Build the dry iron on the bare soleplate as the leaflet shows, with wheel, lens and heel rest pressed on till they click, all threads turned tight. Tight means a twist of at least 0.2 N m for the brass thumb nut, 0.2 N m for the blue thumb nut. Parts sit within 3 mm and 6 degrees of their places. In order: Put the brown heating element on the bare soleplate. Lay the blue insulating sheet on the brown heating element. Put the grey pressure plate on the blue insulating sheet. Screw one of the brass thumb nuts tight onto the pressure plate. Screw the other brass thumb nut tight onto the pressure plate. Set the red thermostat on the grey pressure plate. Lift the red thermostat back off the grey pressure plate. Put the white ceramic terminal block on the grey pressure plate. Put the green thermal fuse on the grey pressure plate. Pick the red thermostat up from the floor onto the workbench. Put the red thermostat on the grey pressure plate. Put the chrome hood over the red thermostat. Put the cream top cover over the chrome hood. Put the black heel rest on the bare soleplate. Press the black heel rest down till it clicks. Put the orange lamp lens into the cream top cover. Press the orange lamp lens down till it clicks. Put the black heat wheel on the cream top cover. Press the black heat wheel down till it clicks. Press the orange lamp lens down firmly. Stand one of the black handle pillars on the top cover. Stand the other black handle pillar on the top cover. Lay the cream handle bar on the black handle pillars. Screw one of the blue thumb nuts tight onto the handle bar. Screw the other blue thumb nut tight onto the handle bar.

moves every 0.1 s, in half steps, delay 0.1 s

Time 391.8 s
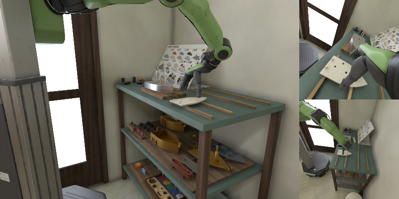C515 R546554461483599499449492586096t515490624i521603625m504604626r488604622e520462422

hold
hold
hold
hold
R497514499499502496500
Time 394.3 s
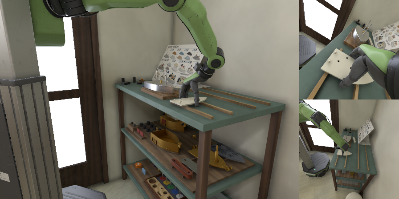C515 R545563461493600498452498588088t515494624i522599625m504596625r488594621e520464421

Rt500510502i499495501m501500500
Rt500514502i499493501m500499500r500498500
Rm500497500
Ri500494501
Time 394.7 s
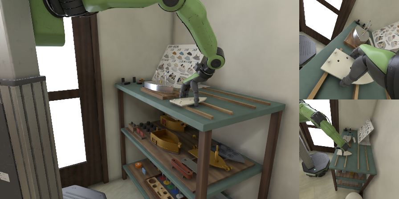C515 R545563461493600498452498588085t516497625i521597626m504596625r488593621e520464421

Rm500496500
Rt499510501
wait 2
R498496501
R498494501501498502500
R500494500
R500496500
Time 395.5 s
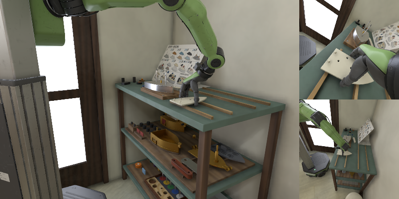C515 R545563461492600498451498587085t515497625i521597626m504595625r488593621e520464421

hold
hold
R500496500
R500490500
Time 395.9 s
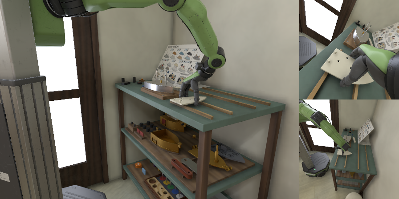C515 R545562461492600498451497587085t515497625i521597626m504595625r488593621e520463421

R500480500e500482500
R498470501e500472500
R498462501e500462500
R497454499e500458500
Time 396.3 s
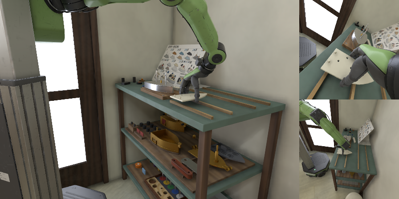C515 R545556461492600498451498587085t515497625i521597626m504595625r488593621e520457421

R497446499e501454502
R497442499e501454502
R498444501e501454502
R497450499e501454502
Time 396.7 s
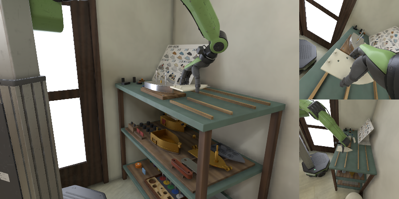C515 R545545461490600498451497587085t515497625i521597626m504595625r488593621e520447421

R497450499e501456502
R496450499e500456500
R496450499e500456500
R496452499e500456500
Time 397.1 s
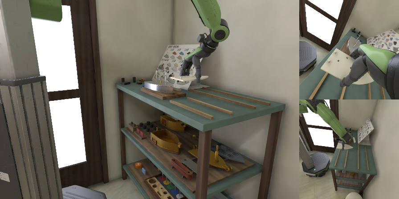C515 R545535461490600498451497587085t515497625i521597626m504595625r488593621e520437421

R497452499e500456500
R497452499e500456500
R497448499e501456502
R496450499e500456500
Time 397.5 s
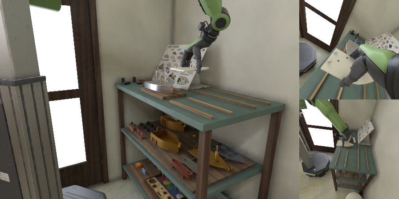C515 R545525461490600498451497587085t515497625i521597626m504595625r488593621e520427421

R496450499e500456500
R496452499e500456500
R497450499e500456500
R497452499e500456500
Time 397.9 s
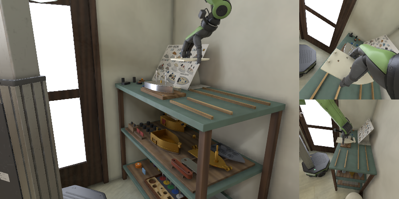C515 R545515461490600498451497587085t515497625i521597626m504595625r488593621e520417421

R497452499e500456500
R496452499e500456500
R496454499e500456500
R497462499e499456498
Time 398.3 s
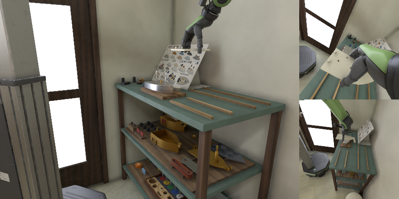C515 R545506461491600498451497587085t515497625i521597626m504595625r488593621e520407421

R497472499t498510501i501494501m500497500r500497501e499468498
R497484499
hold
hold
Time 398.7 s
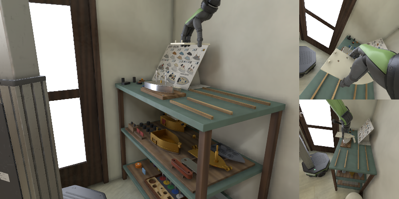C515 R545502461492600498451498587085t514496624i522597626m504595625r488593622e520403421

R495510506501510502500t500511502i500495501r500498500
R488520510503520501500
R481530514506530498500
R476538518508536498500
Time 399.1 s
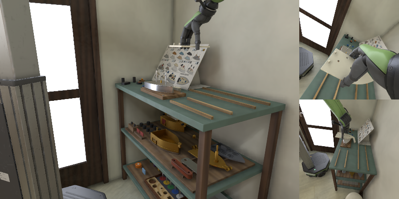C515 R543506463492600501463496593085t514496625i521597626m504595625r487593622e519405416

R472544519508542498500
R472546524508546498500t501510501m499497500
R469542527510546497500
R467540529511546496500
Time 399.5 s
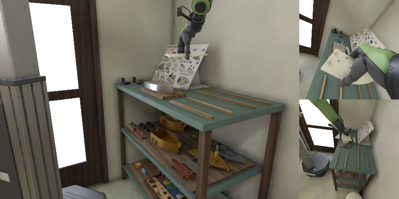C515 R537516468495599509495491599085t515496625i521597626m503595625r487593622e514414405

R468536531511546494500
R468530533508546493500
R468526537508548493500
R470524543508548493500
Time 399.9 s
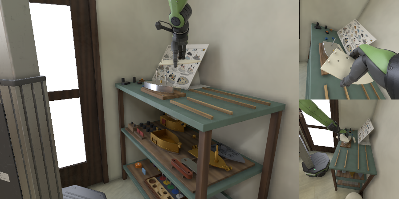C515 R530523475503599516529484594085t515497625i521597626m503595625r487593622e506428395

R469520549508548493500
R469518556505546494500
R470514566501546497500
R472510578499546503500
